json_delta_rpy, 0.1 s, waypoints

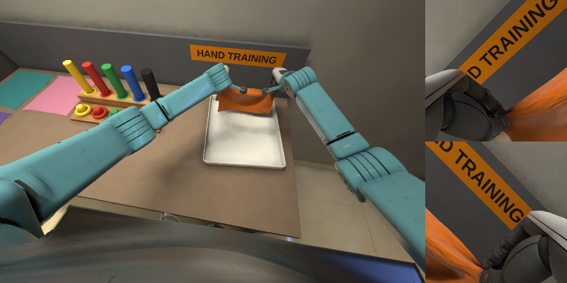R 700 -150 958, 31 2 -95, 95 7 31, 2, tips 13 32 124, 21 45 124, 4 53 124. L 685 54 957, 31 3 -95, -95 -7 -31, 0, tips 19 -46 123, 21 -59 126, 5 -46 123. Base. Head 9 57. Camera 117 10 1413, 53 8 -84, 15 -99 0

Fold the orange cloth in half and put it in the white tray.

{"right": {"position": {"x": -5.4, "y": -0.7, "z": -9.1}, "grip": 0.00, "thumb": {"thumb_x": 2.4, "thumb_y": 7.7, "thumb_z": -1.9}, "index": {"index_x": -0.5, "index_y": -3.0, "index_z": -1.6}, "middle": {"middle_x": 0.0, "middle_y": 0.4, "middle_z": 0.0}}, "left": {"position": {"x": -5.6, "y": 0.1, "z": -10.0}, "rotation": {"roll": -0.2, "pitch": 0.0, "yaw": 0.0}, "thumb": {"thumb_x": -2.7, "thumb_y": -5.2, "thumb_z": -2.4}, "index": {"index_x": -0.3, "index_y": 10.8, "index_z": -4.3}, "middle": {"middle_x": 0.1, "middle_y": -0.9, "middle_z": 0.5}}, "base": {"forward": -0.2, "left": 0.1, "turn_left": 0.0}, "head": {"pan": -0.2, "tilt": 0.0}}
